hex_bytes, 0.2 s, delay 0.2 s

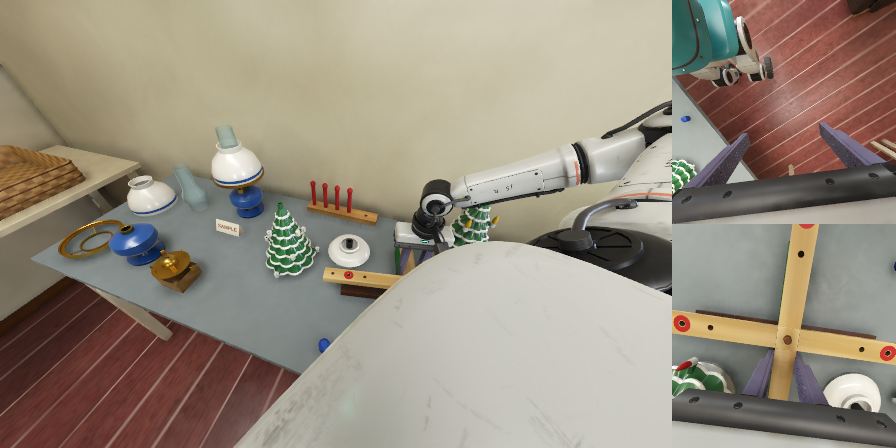R 209 536 376, 0 100 0, -99 0 14, 36. L -374 247 -138, 0 100 0, -70 0 -72, 128. Base. Head -46 43. Camera 607, 0 68 73, 100 0 0

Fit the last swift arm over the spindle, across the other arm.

8047FF80480080080090E800800800800800800000800800800800800
